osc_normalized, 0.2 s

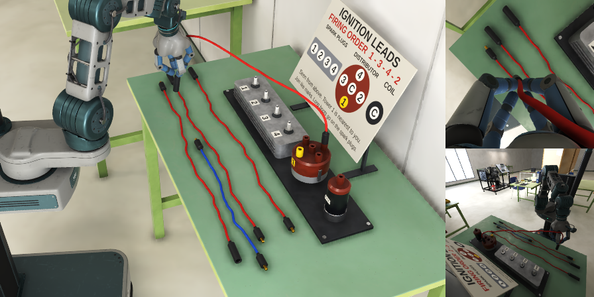R 460 351 150, 10 22 -97, 36 -92 -17, 15, tips 0 -17 157, 17 0 158, 0 17 157, -17 0 157. Base. Camera 477 -1246 1204, 6 75 -65, 100 -8 0

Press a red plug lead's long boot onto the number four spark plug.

[0.134, 0.150, -0.072, 0.110, -0.060, -0.023, 0.82, 0.000, 0.000, 0.000, 0.000, 0.000, 0.000, 0.000, 0.000, 0.000, 0.000, 0.000, 0.000, 0.000, 0.000, 0.000]
